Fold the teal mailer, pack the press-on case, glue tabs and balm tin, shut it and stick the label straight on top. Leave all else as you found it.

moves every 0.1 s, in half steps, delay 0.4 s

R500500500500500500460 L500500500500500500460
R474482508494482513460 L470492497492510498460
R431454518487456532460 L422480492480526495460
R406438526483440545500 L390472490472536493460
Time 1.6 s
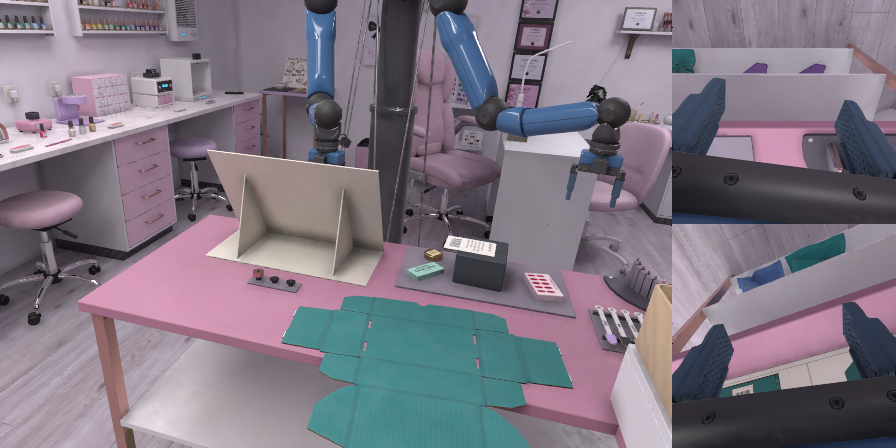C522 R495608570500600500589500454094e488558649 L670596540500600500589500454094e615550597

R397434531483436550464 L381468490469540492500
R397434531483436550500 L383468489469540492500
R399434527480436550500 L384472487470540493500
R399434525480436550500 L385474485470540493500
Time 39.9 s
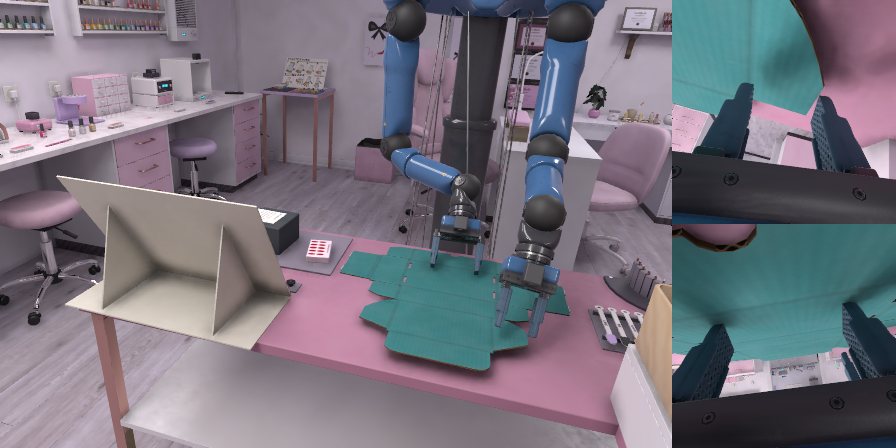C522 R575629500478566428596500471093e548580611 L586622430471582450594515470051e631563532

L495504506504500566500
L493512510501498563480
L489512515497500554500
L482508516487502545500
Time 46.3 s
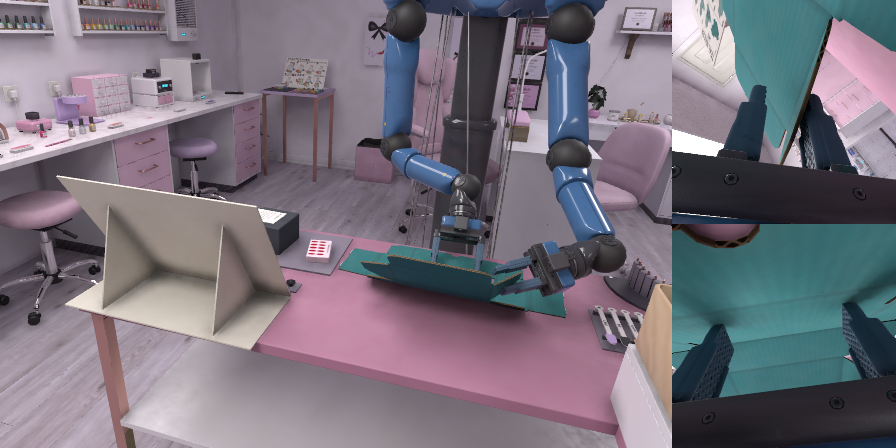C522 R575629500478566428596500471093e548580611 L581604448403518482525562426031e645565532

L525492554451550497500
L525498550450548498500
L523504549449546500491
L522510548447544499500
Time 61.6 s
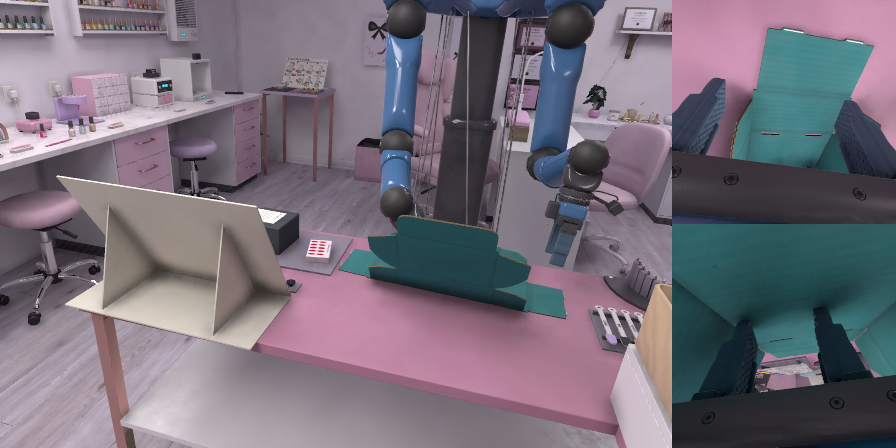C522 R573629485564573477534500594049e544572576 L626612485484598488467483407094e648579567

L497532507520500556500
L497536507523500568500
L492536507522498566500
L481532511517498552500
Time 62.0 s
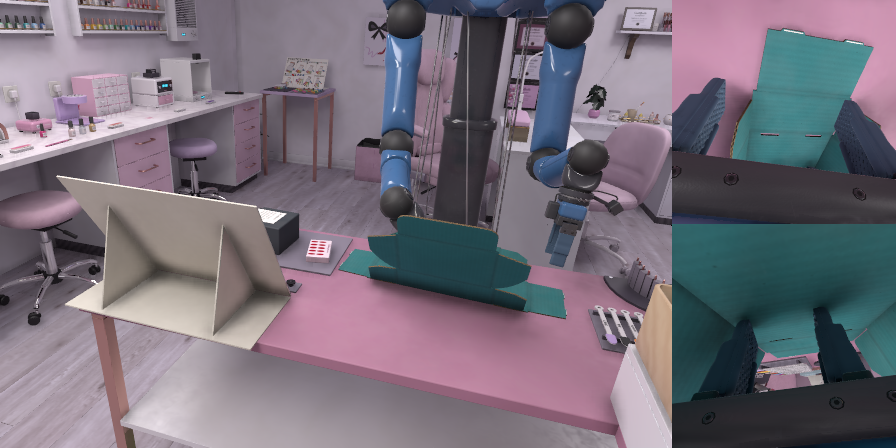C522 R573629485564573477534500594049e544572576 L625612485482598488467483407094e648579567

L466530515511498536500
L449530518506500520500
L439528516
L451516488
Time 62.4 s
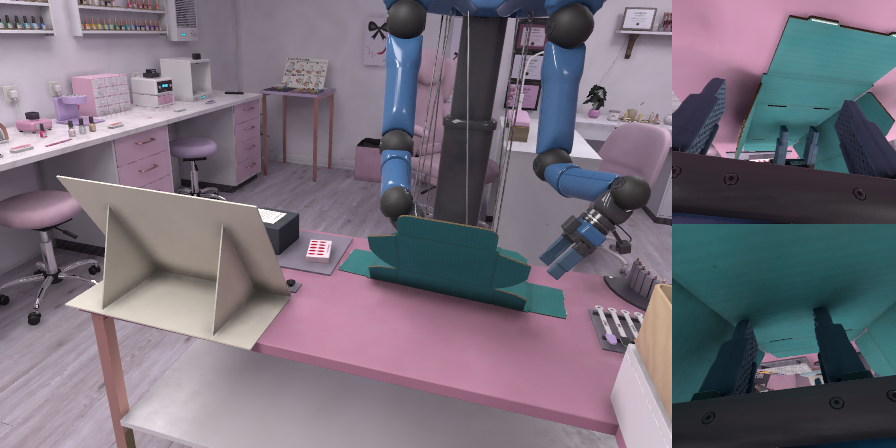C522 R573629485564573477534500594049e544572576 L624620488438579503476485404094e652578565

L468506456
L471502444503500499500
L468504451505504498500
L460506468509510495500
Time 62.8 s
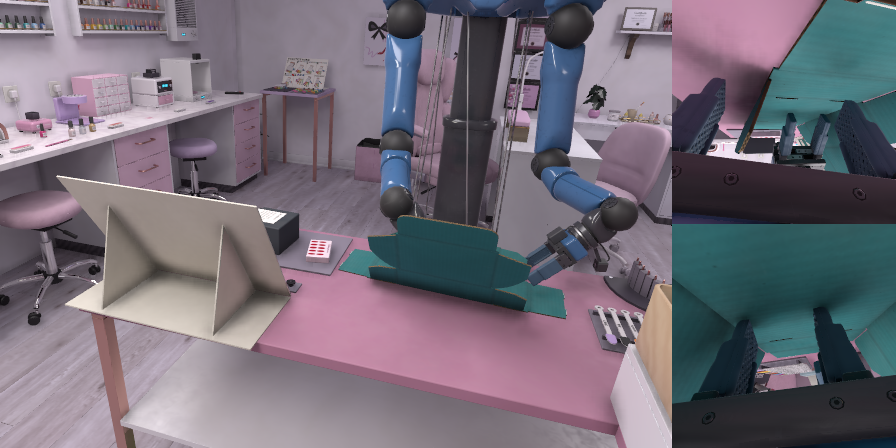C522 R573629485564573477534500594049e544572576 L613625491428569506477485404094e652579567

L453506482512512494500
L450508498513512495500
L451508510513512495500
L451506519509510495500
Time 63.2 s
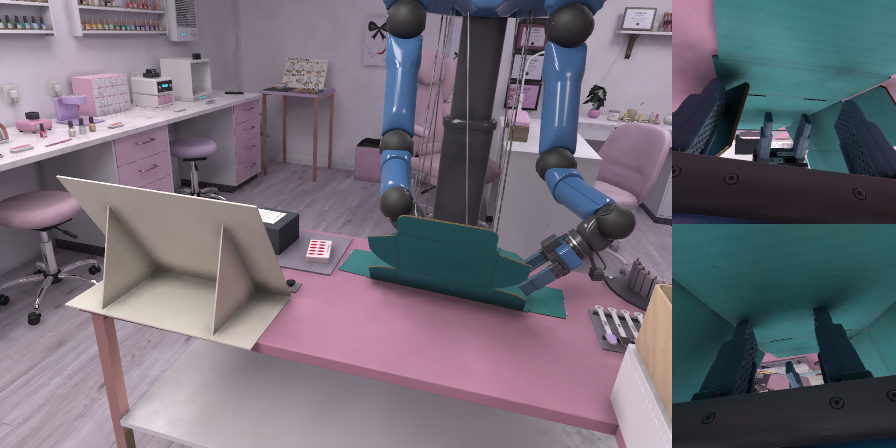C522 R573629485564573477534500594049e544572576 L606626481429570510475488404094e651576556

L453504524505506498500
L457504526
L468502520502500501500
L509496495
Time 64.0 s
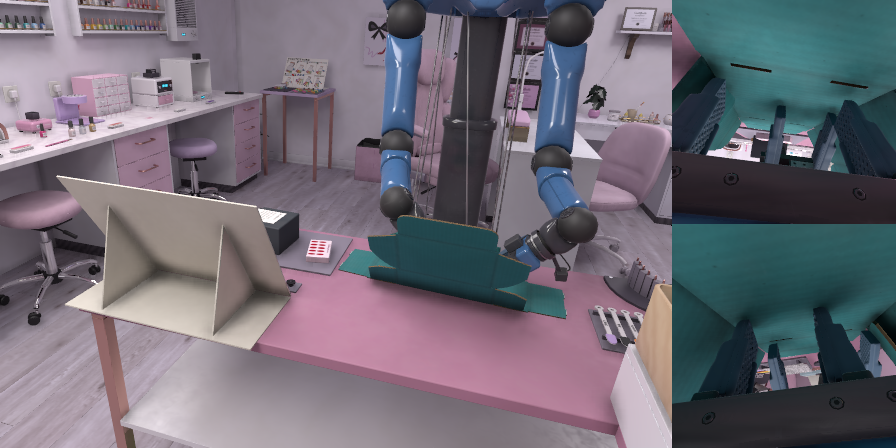C522 R573629485564573477534500594049e544572576 L589627488435571526463500407094e644574549

L578506453494500484500
L537508445494500484500
L495508436497500488500
L475508431496500489500
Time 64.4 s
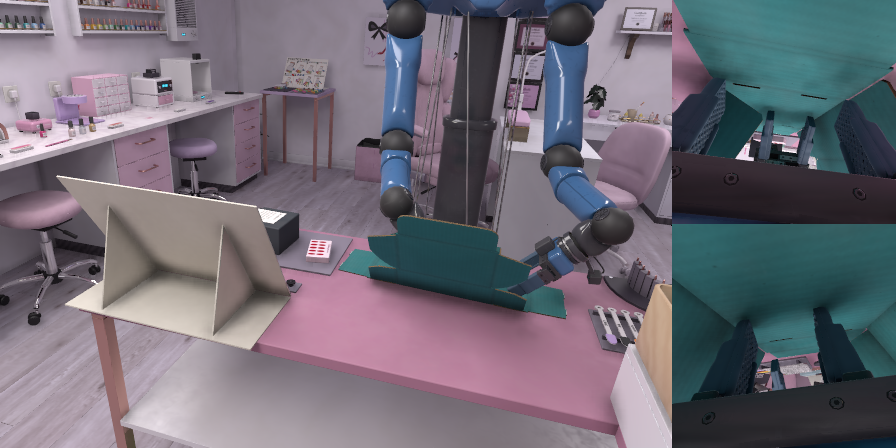C522 R573629485564573477534500594049e544572576 L605625478437573525463500407094e647571543

L468508436
L449506472501500503500
L439504511505500513500
L466504539506498516500
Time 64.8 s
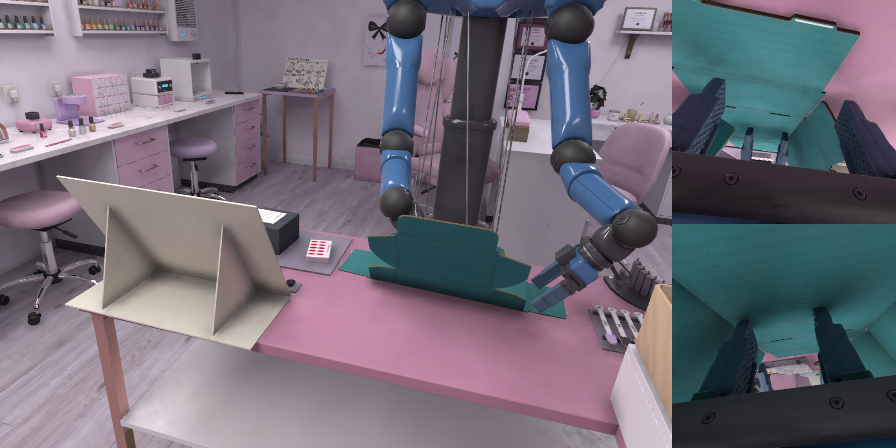C522 R573629485564573477534500594049e544572576 L611626466444580522463500407094e648566533

L502502552505498513500
L515502556505500509500
L513506557505500509500
L501504549504500506500
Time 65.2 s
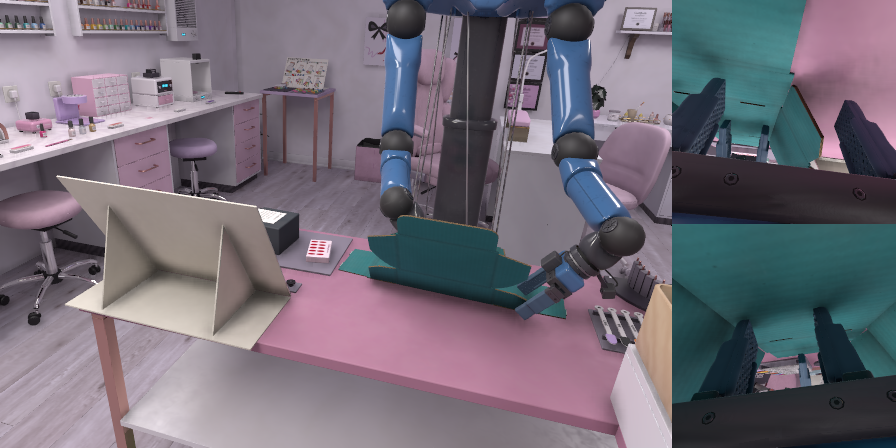C522 R573629485564573477534500594049e544573576 L600627464441577524463500407094e644560525

L487504542503500504500
L470504535
L458504524502502501500
L449504514
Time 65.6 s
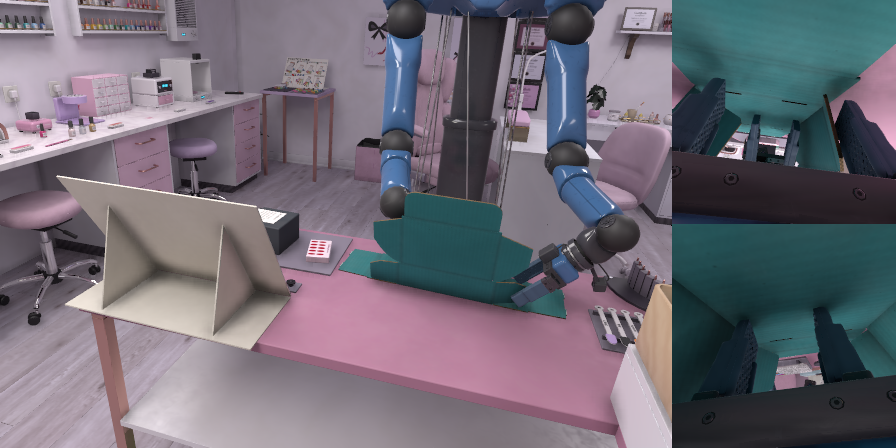C522 R573629485564573477534500594049e544572576 L603627476435572525464500407094e647568537

L446504507
L446504506
L454504503
L473504501
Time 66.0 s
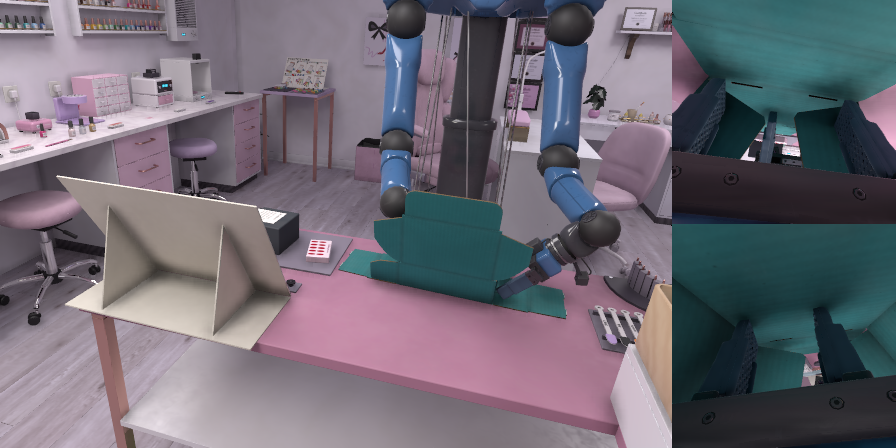C522 R573629485564573477534500594049e544572576 L596627483435571526464500407094e646572545

hold
L497502496
hold
L502500496500500500490
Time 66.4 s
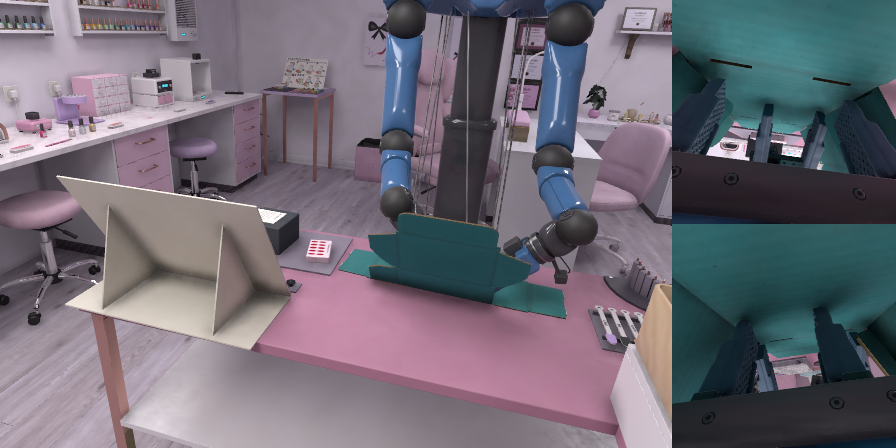C522 R573629485564573477534500594049e544572576 L586627485435571526463500407094e643572545

L520484492500500500490
L538464485500500500490
L545454484499500497500
L544452487499500493481
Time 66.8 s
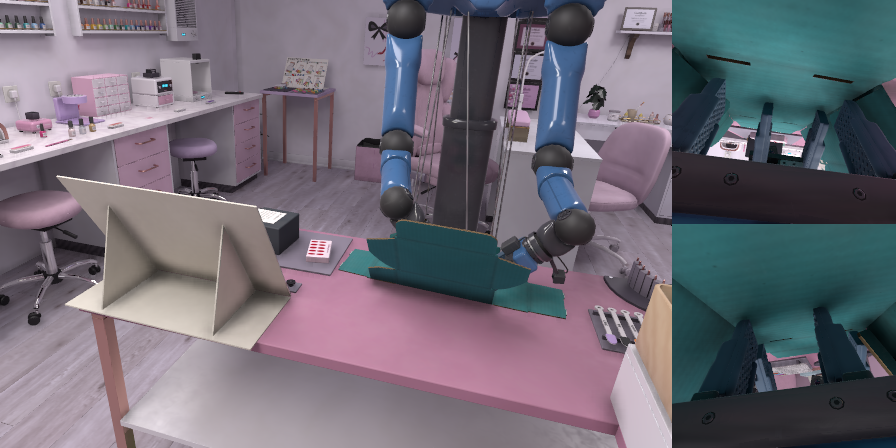C522 R573629485564573477534500594049e544572576 L586627485435571526463500407094e642572545

L541450488498500490500
R500522509503500504540 L533450491495498487500
R491492514501502507540 L505456503482494474500
R477456525502506510540 L477464516468492460500
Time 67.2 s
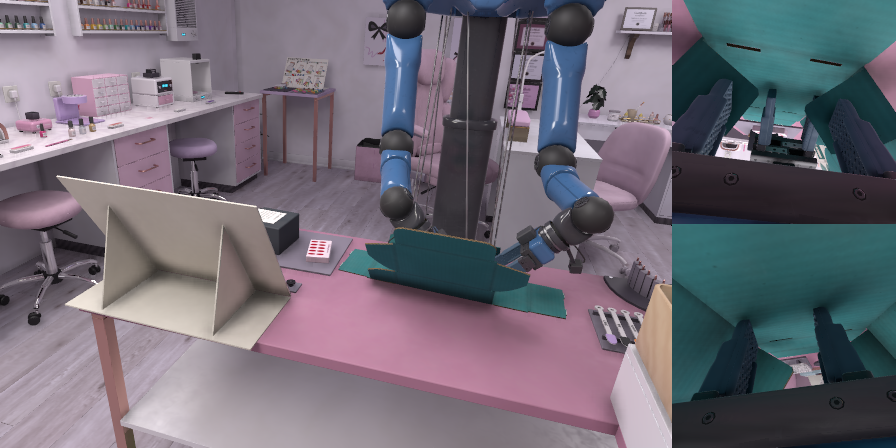C522 R573629485564573477534500594049e544572576 L594619482436573525464500407084e645572546

R456424537499508515540 L453474529469494459500
R438422555499508521540 L439488535478496463500
R427430565499508526529 L429510533489498468500
R422438567501508531500 L425526528496502471500
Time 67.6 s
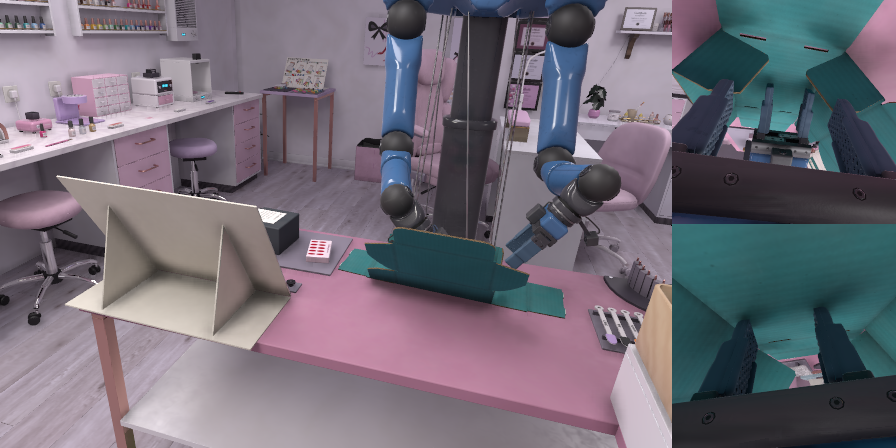C522 R573628486563574477534500594050e544573578 L599609481444581518466497406082e645574549

R416454569501508536500 L431544525501504479500
R409472570503506541500 L439558522505502485500
R406492573504504542500 L449570520509502491500
R403508574508504539500 L458574518508502497500
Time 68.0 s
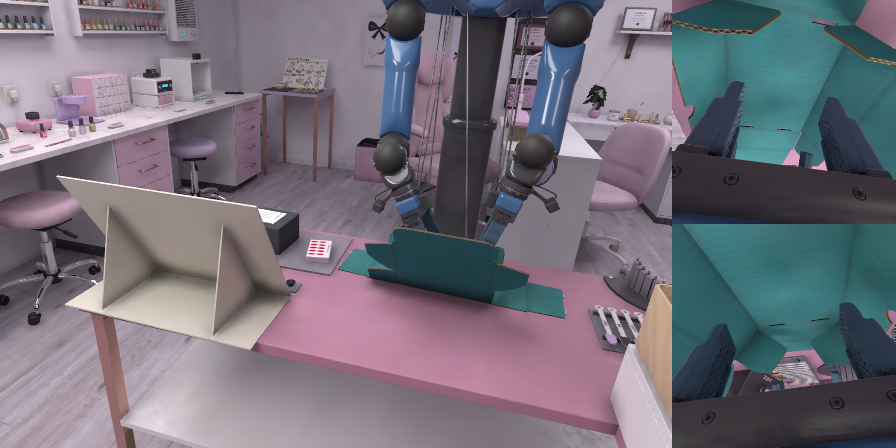C522 R558610499547584472540508591093e544577590 L584608489473596500467491406065e638575556

R402526571511502534500 L477564511504500500500
R409536561513500528500 L494548504502500501500
R443526537510500516500 L501540498
L501538498
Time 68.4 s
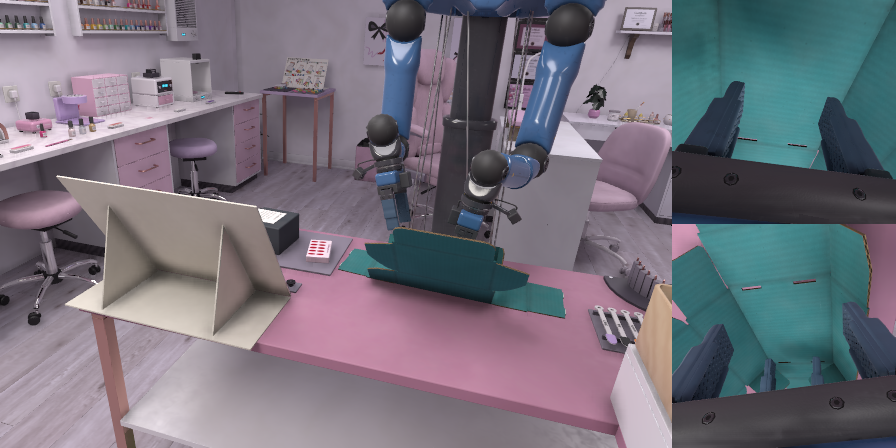C522 R539606514519594473540518590094e545579601 L571621494484599505464499407065e630573554

R496502503 L501526498
hold
L502526501
R496502494502500501500
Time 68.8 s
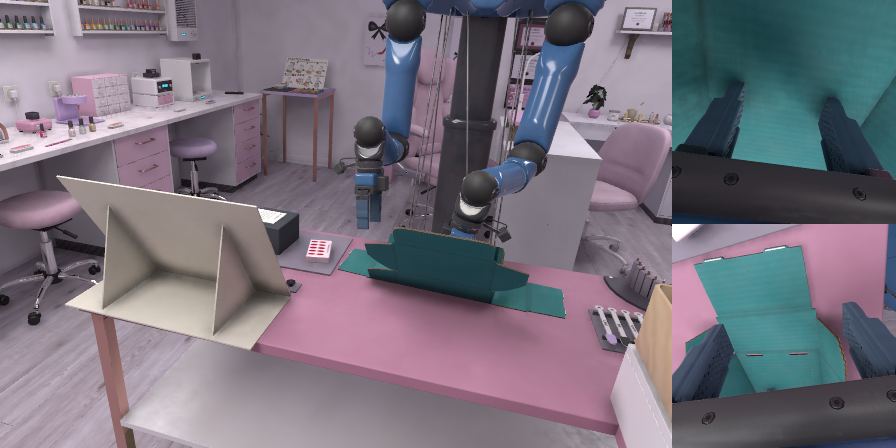C522 R523611524505598479537517591094e546580607 L569631495484598506464500407065e629573553

hold
R500504496498500495500
R504520497489500472500
R504534500478502448500
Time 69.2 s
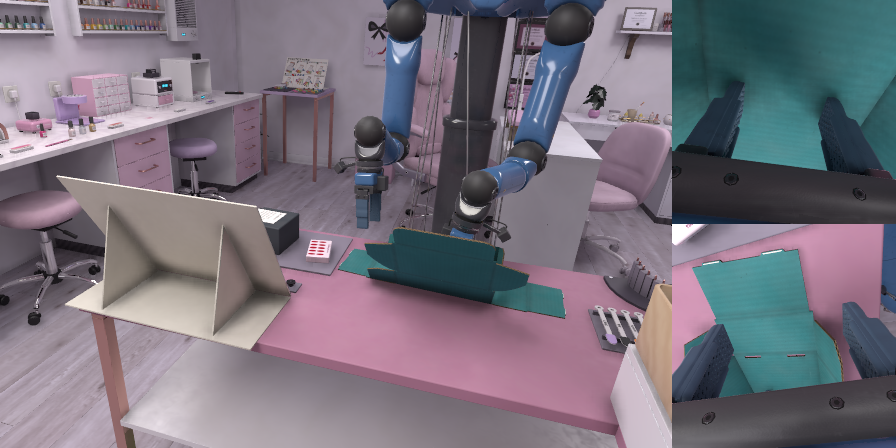C522 R523611525504598480537517591094e546580608 L569631495484598506464500407065e628572553

R504538500473502436500
R507536499472502438500
R519532493478502449500
R535530486486502465500
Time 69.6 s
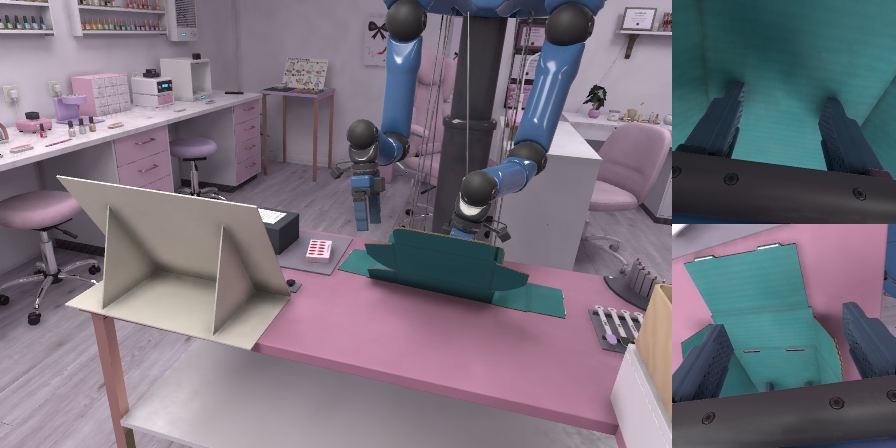C522 R524614525517595474540517590094e546580609 L569631495484598506464500407065e628572553

R551530478493502481500
R556528471
R529518458500500500500
R495506445
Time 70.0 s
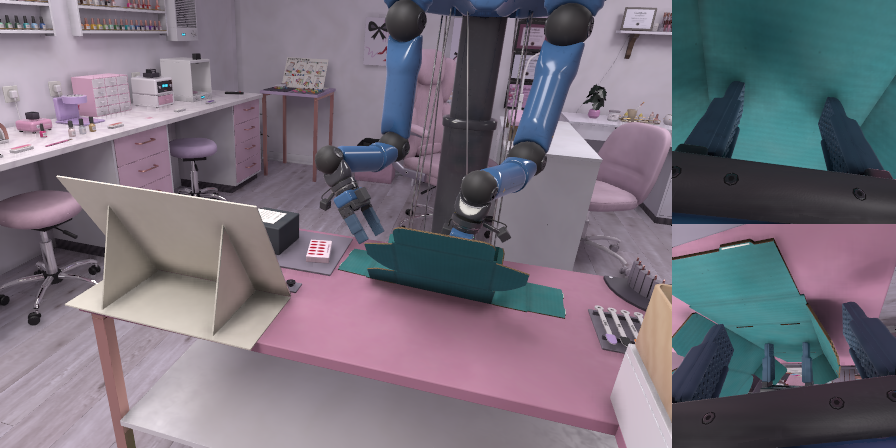C522 R527621525553573457548515586094e547580611 L569631495484599506464500407065e628572553

R485502438503498499500
R493504439505496498500
R507506448508492497500
R521506455511488496500
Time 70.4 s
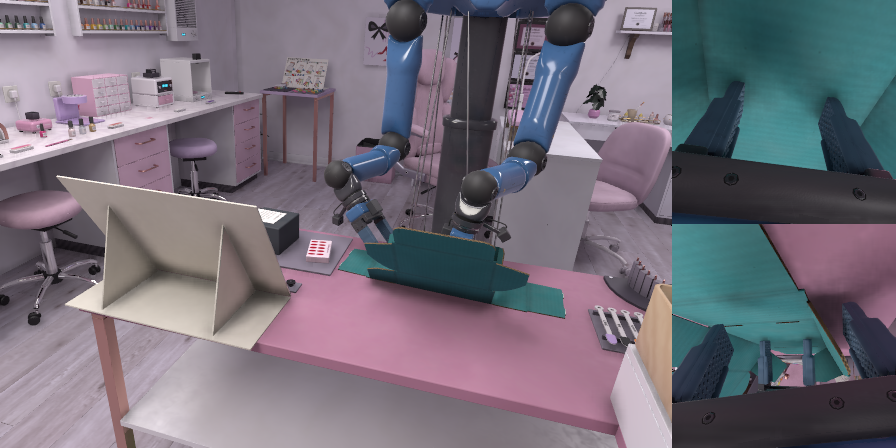C522 R536626518557570456549515586094e547580611 L569631495484598506464500407065e628572553

R537506464513486495500
R546508473513488495500
R549506481511490496500
R551504486505494498500
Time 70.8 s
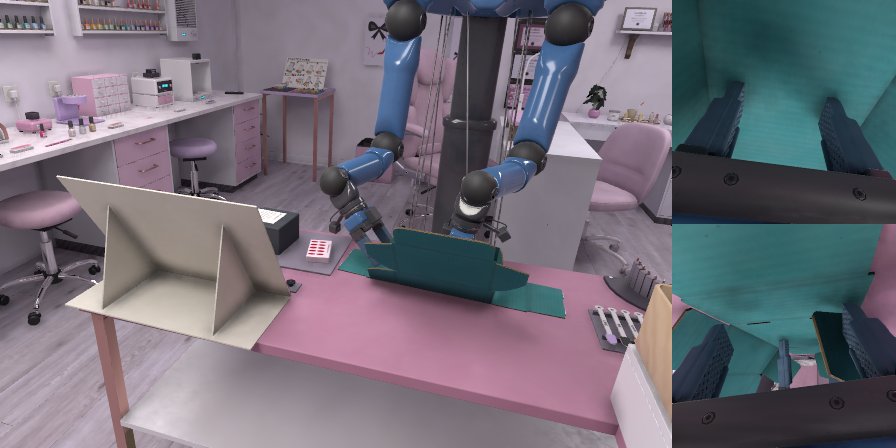C522 R536626507560570462545510589094e540579599 L569631495484599506464500407065e628572553

R549502490503498499500
R537502493
R491496500
R443490508
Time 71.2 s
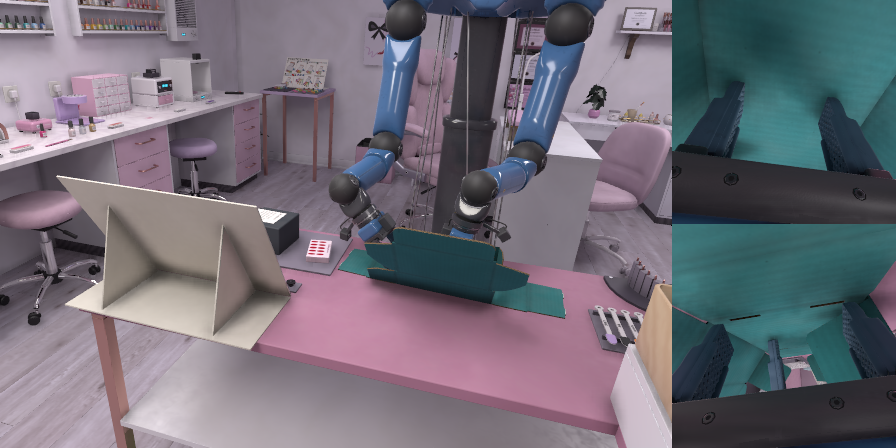C522 R546627502565571474537501593094e538577590 L569631495484599506464500407065e628572553

R415490515502500501500
R407496518504500506500
R405502519506500512500
R411506515506500516500
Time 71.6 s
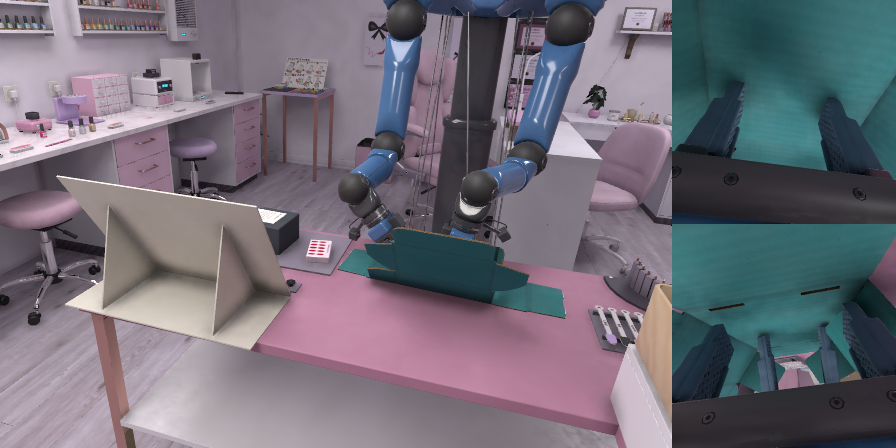C522 R548626502565571474536500593094e540577591 L569631495484598506464500407065e628572553

R434508484507500514500
R460508448506500512500
R471510431504500511500
R482508431503500508500
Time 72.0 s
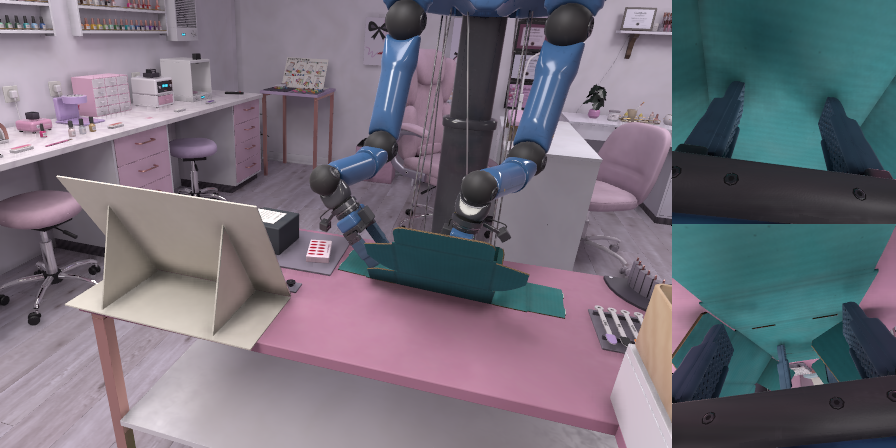C522 R531625506562574476537500593094e534576589 L569631495484599506464500407065e628572553

R518506444499500497500
R551504467495500487500
R553504505494500484500
R534504540495500487500
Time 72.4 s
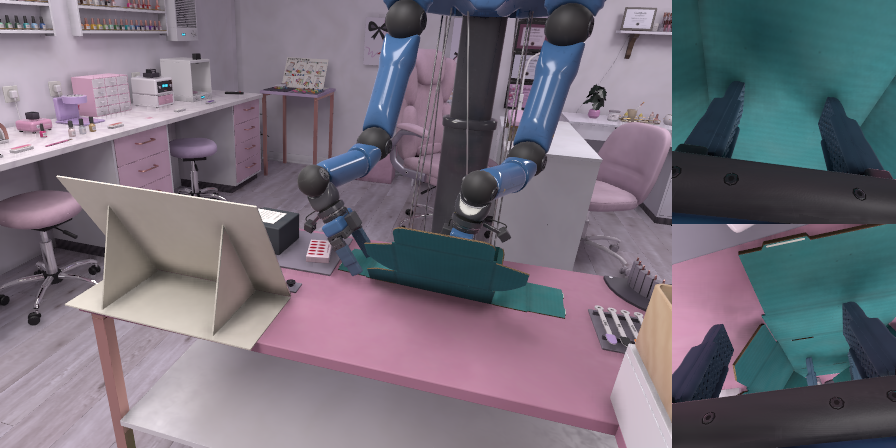C522 R520626497555581478537500593094e528572579 L569631495484599506464500407065e628572553

R526504552496500489500
R528508553500500491500
R534504536499500493500
R541502522
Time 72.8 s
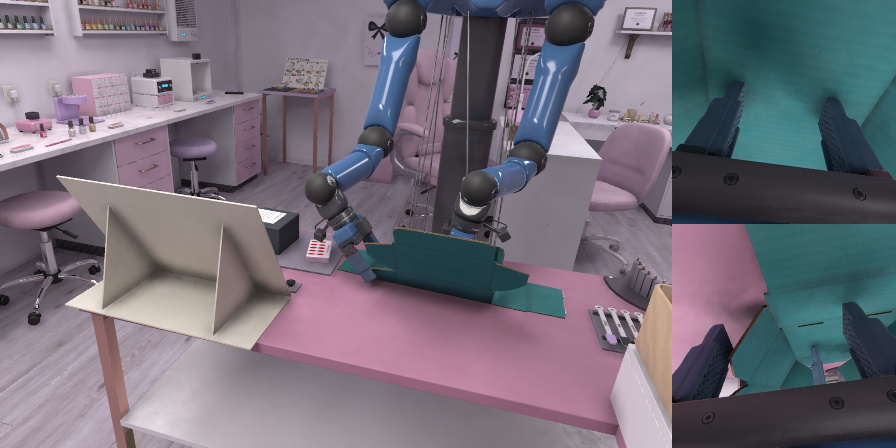C522 R528627493560576477536500593094e529570576 L569631495484599506464500407065e628572553

R545504504
R548504487
R547504476
R546504469
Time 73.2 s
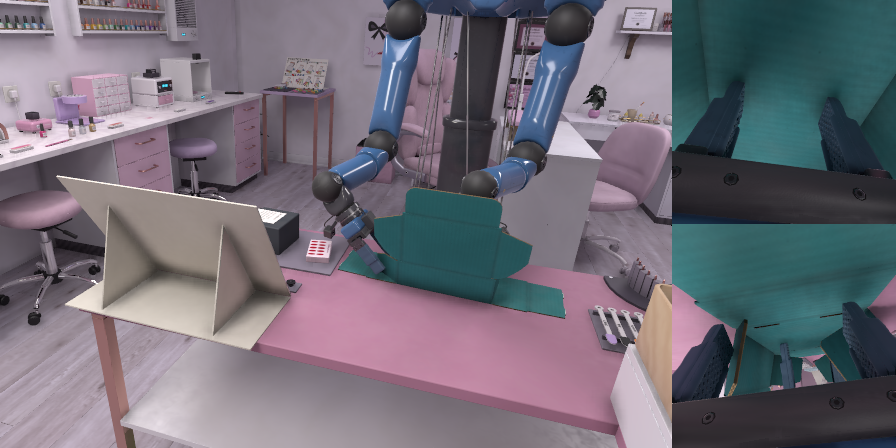C522 R535626504565571474537501593094e534576588 L569631495484599506464500407065e628572553

R542504467
R536504471
R520504481
hold
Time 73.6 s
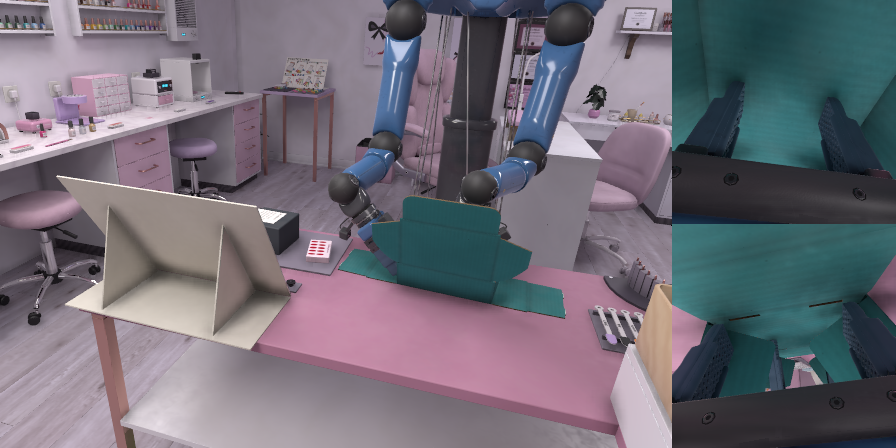C522 R545627502565572474537500593094e538577590 L569631495484599506464500407065e628572553

hold
hold
R476480509
R451458523
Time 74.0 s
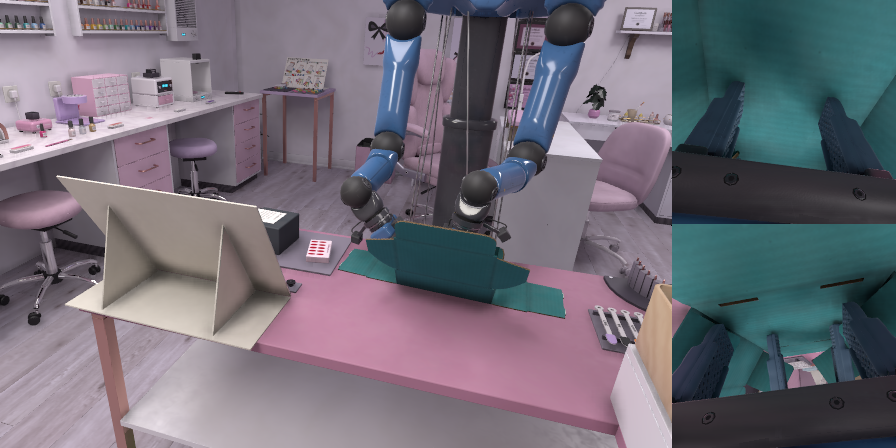C522 R552627497565571474537500593094e539576587 L569631495484599506464500407065e628572553

R441446527503500504500
R444444524505500509500
R454444509507502523500
R465448494510502536500
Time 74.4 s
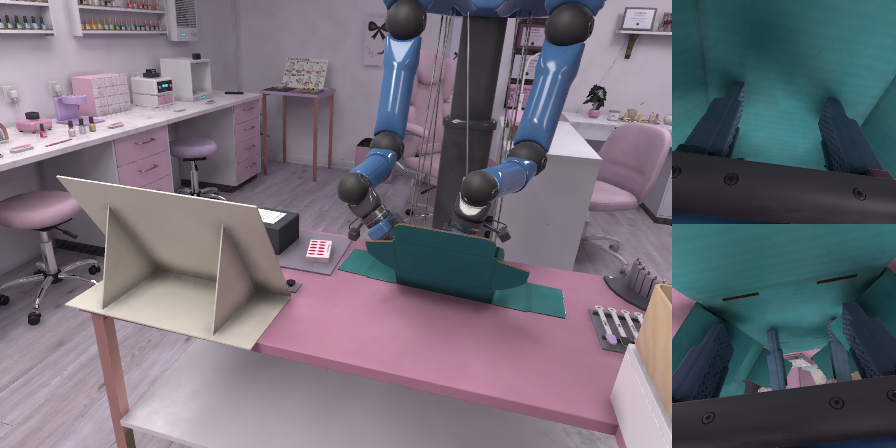C522 R550625498565571474536500593094e539576588 L569631495484599506464500407065e628572553

R483458474513502548500
R500472458517502557500
R516490443521502559500
R525502439522502552500
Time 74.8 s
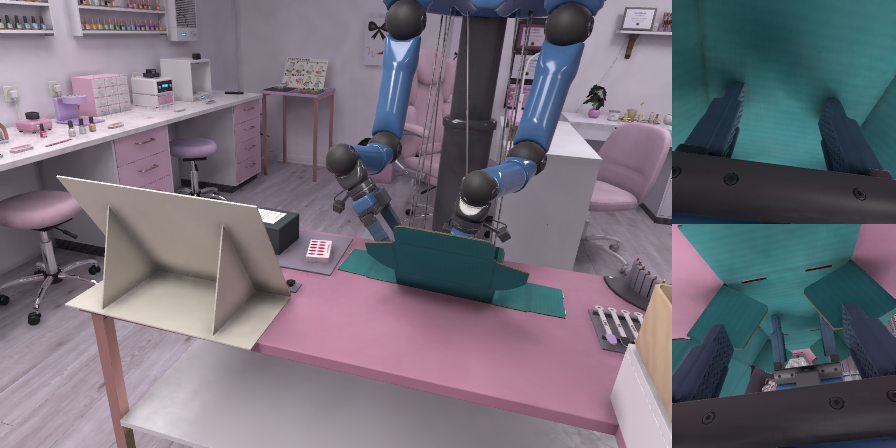C522 R538613504558577475537501593094e537577590 L569631495484599506464500407065e628572553

R520504458513500533500
hold
hold
hold
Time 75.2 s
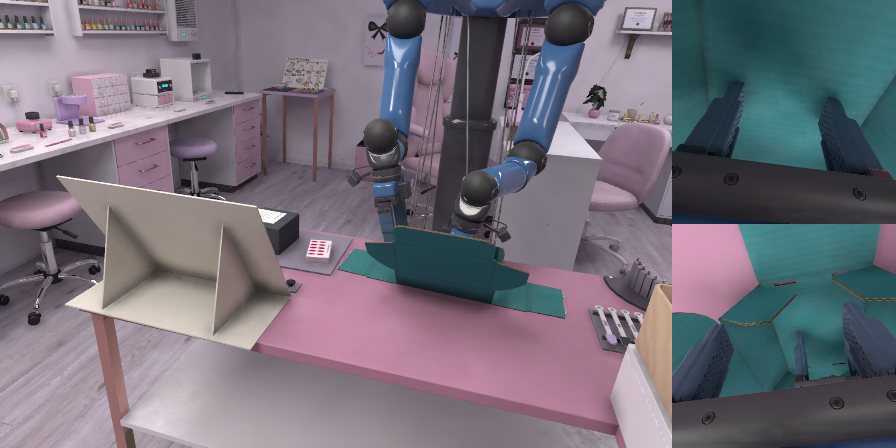C522 R539606495518598488537505593094e540573579 L569631495484599506464500407065e628572553

hold
hold
R499504493
R500506491
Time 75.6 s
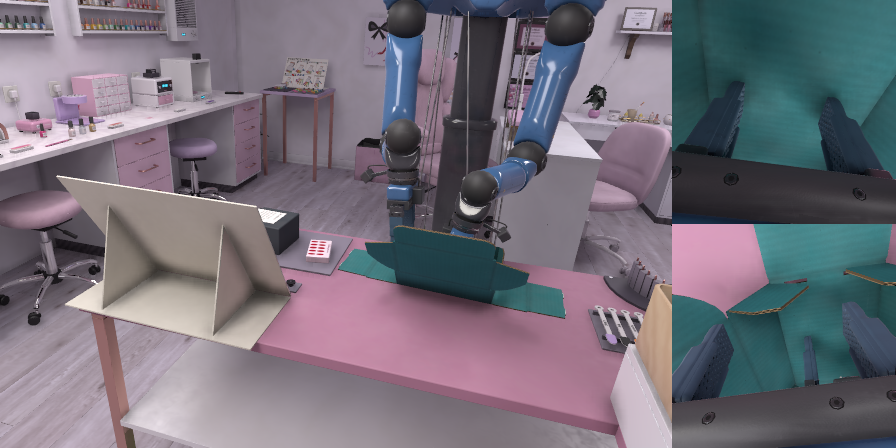C522 R540606492508599491537505593094e543571572 L569631495484599506464500407065e628572553

hold
hold
R498502495
hold
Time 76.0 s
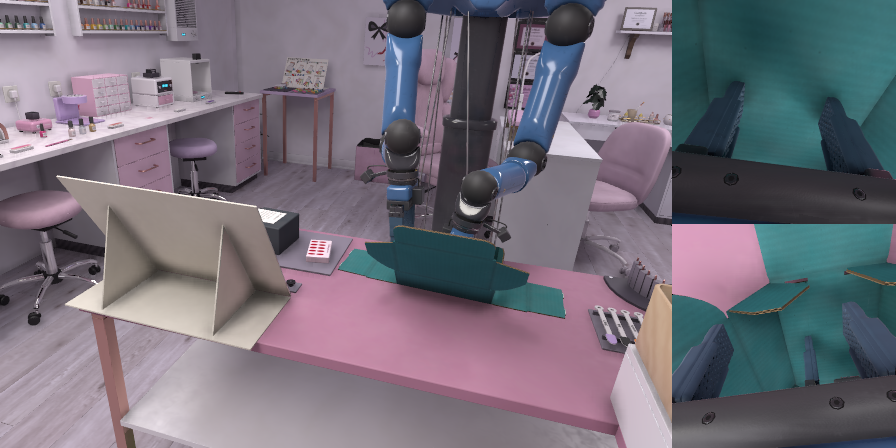C522 R540606491508599491537505593094e543571572 L569631495484598506464500407065e628572553

R498504495
R498516499507500499500
R500532504515498496500
R505534513519498493500
R507526523519498493500
R511514532516498494500
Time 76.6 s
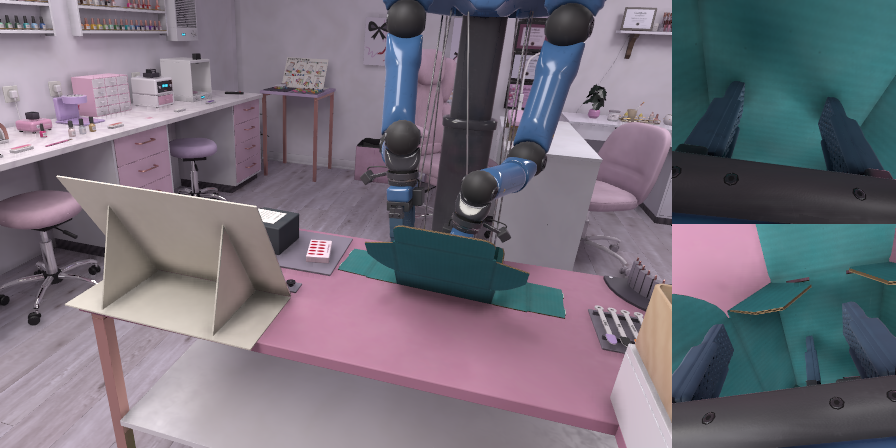C522 R540607491509599491537505593094e543571572 L569631495484599506464500407065e628572553

R514510535512498494500
R514516535505500498500
R512522530502500501487
R506524516499500502500
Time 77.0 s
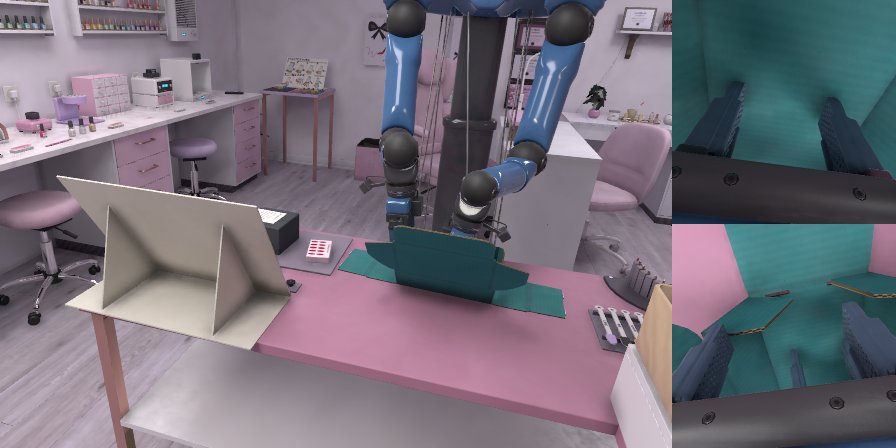C522 R542612495513599504535492593094e543570570 L569631495484599506464500407065e628572553

R500524500496502503477
R499524488492502503500
R500528487488502503482
R502530490487502505500
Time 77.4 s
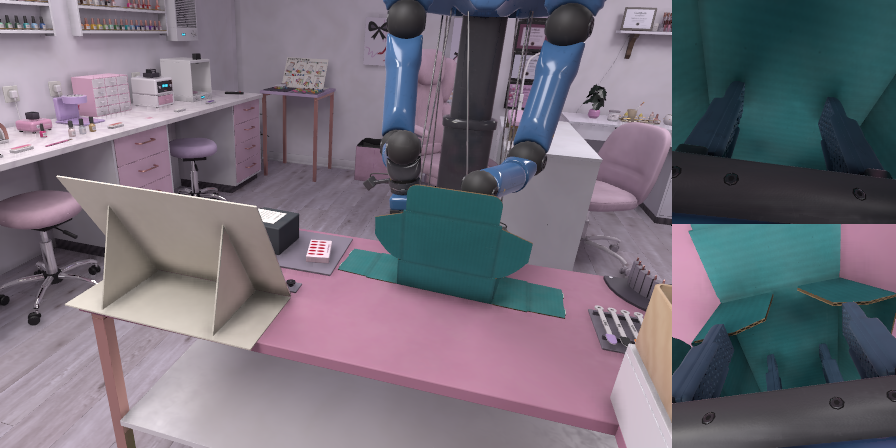C522 R545613502513599504535491593092e544572576 L569631495484599506464500407065e628572553

R505526494488500506500
R508526497492500503500
R506528501
R505528503
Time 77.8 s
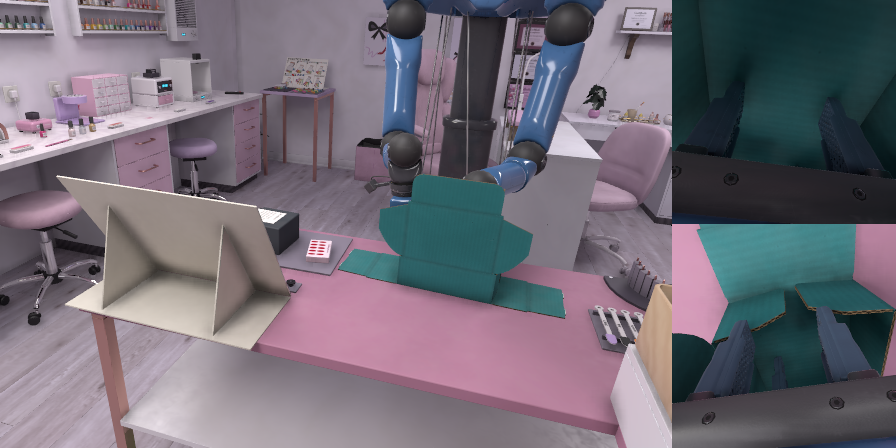C522 R544615501510599496537500593051e545574579 L569631495484599506464500407065e628572553

hold
hold
L503488499499500502500
R503528504 L508452497497500501460
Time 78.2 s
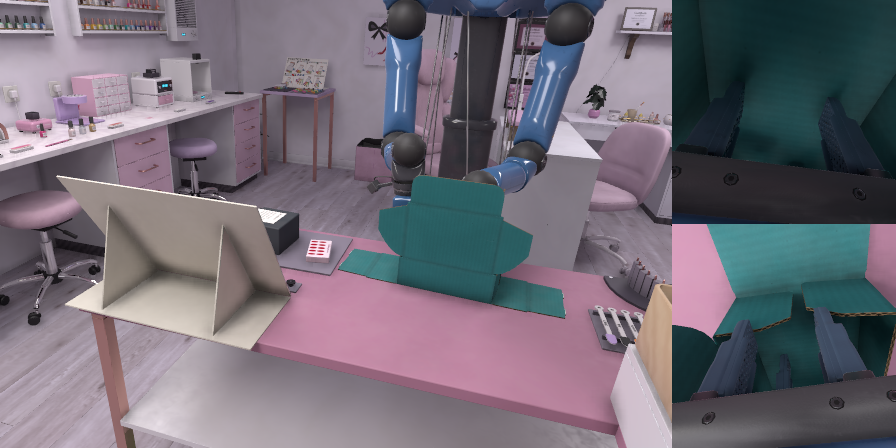C522 R545615500507599490536507593050e546575582 L569631495484599506464500407065e628572553

L521420488492498503460
L538414485488492501460
L558430481488480501500
L574450475491466500500
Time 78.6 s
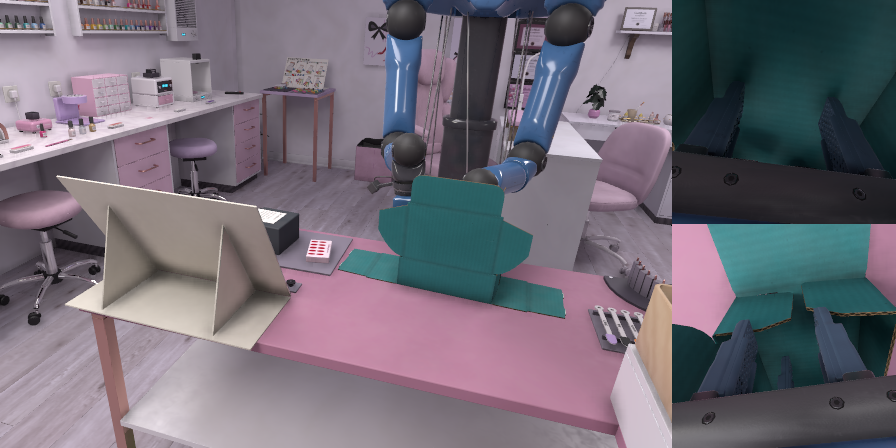C522 R545615499507599490536507593050e546575583 L570628495484599506464499407065e629573554

L587472471496450498460
L595490468500438500462
L596500466502432501500
L594506465504432497500
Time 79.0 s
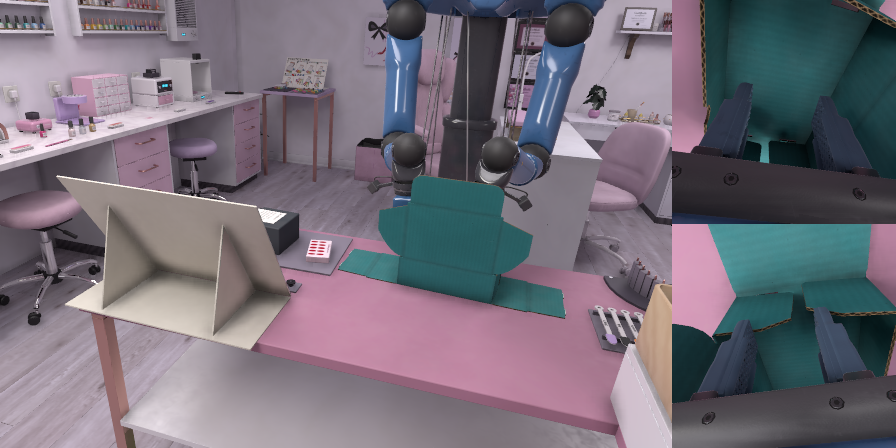C522 R545615499507599489536508593050e546575583 L578612492482598497471492405052e633575557

L587514462506432496500
L580524458511432496500
L577530455513434495500
L575532454513434495500
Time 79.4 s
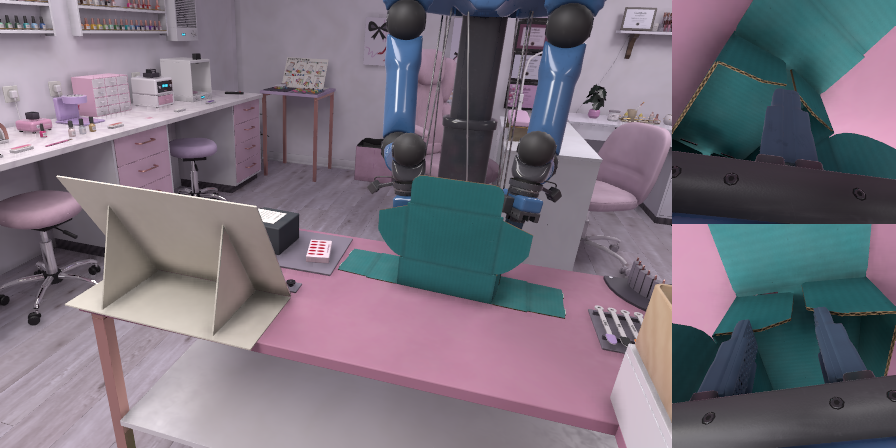C522 R545615499507599489536507593050e546575583 L601608485486598487521490403000e640577560

L572536455513436495500
L569536457512440497500
L554540466510450498500
L539544474508464497500
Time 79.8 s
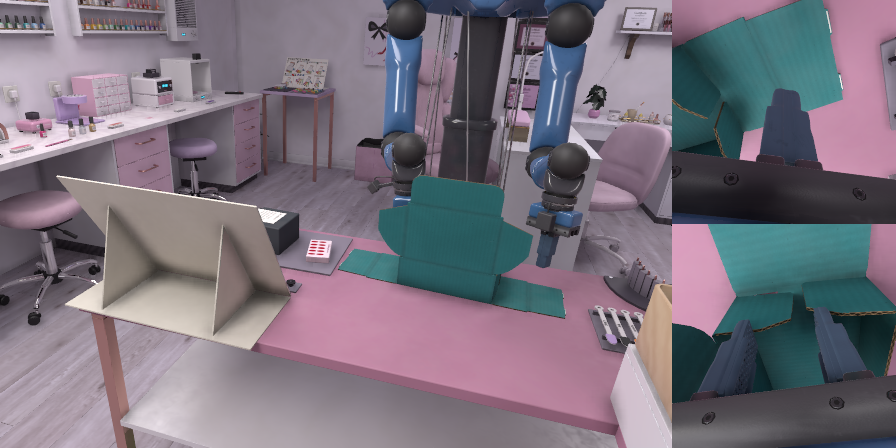C522 R545615499507599489536507593050e546575583 L619614476495599491566497425000e643576556

L520550485504482497500
L505550494501494498500
L499538497
L497522496
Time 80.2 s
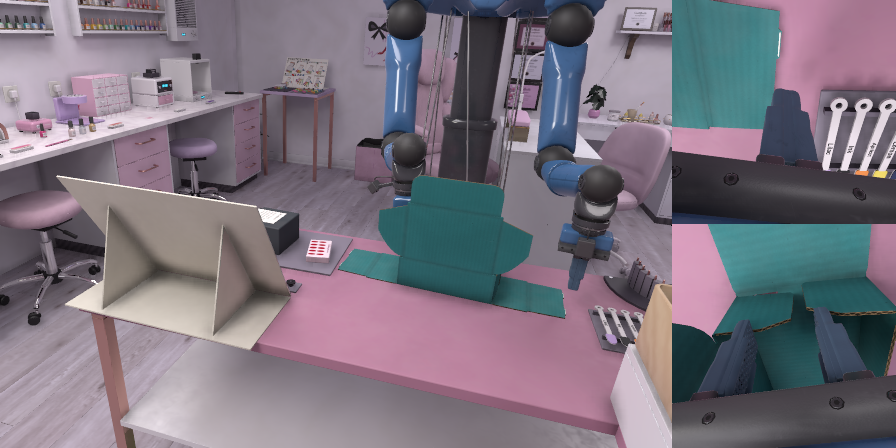C522 R545615499507599489537507593050e546575583 L632622469499600499591500458000e645573548

L497514496
L497512496
L499510497
hold
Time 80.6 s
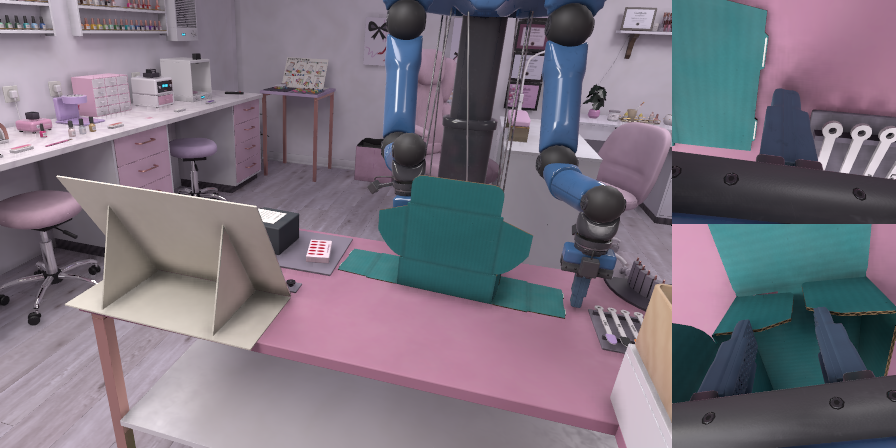C522 R545615499507599489537507593050e546575583 L634631468500600500593500464000e646573546

L499508497
hold
L496508498
L491506500
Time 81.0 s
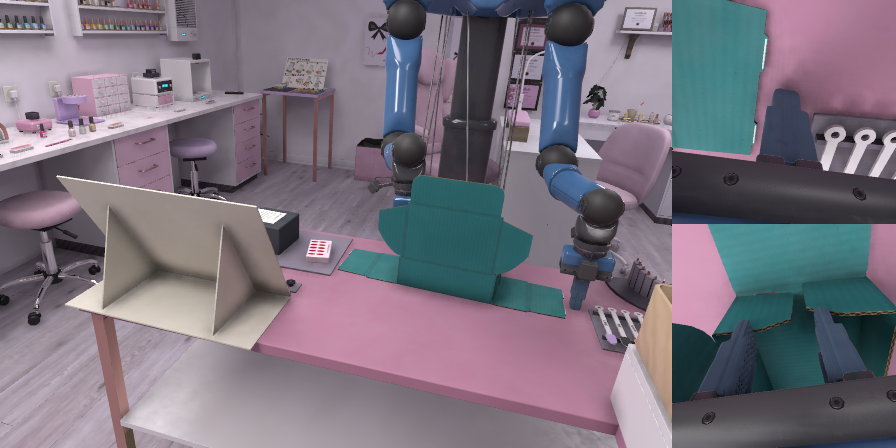C522 R545615499507599489537508593050e546575583 L634632467500600500593500463000e646573546

L483504503
L482504505
L485504504
L488504503
L488504501
L488506501
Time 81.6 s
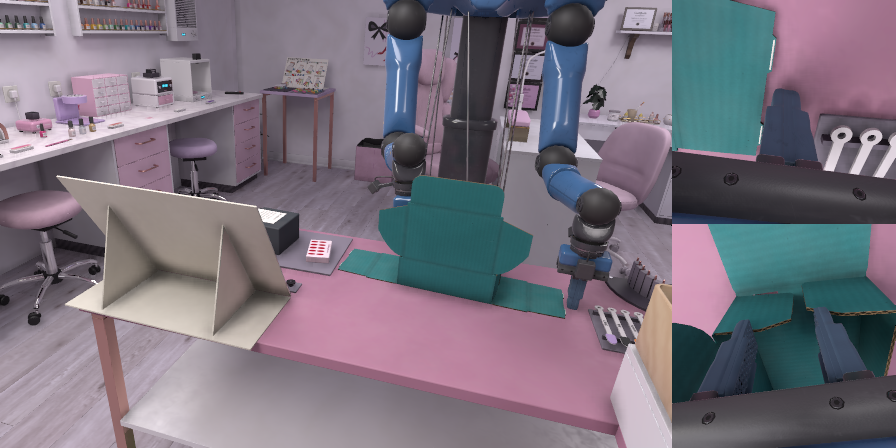C522 R545615499507599489537507593050e546575583 L632632468500600500593500463000e645573546

L486506502
hold
L488504503501500503500
L488500503502500505500
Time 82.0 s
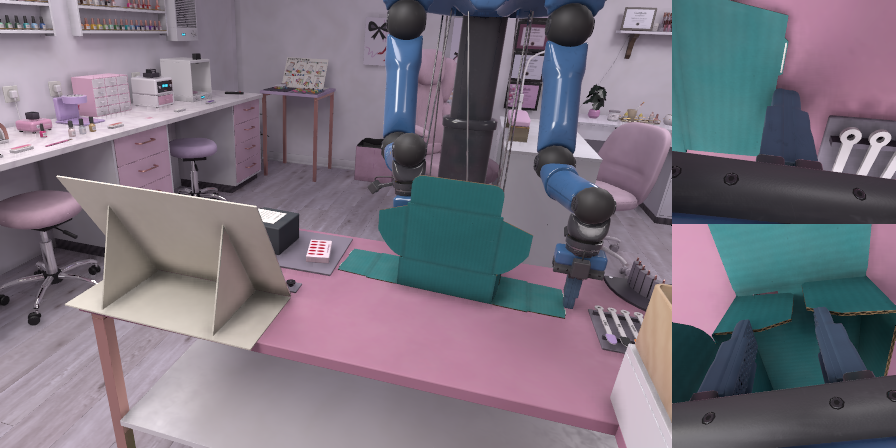C522 R545615499507599489536508593050e546575583 L631632469501600499593499464000e645573547

L488494503503500508500
L488486501505500513500
L486480502509500522500
L478472505513500533500
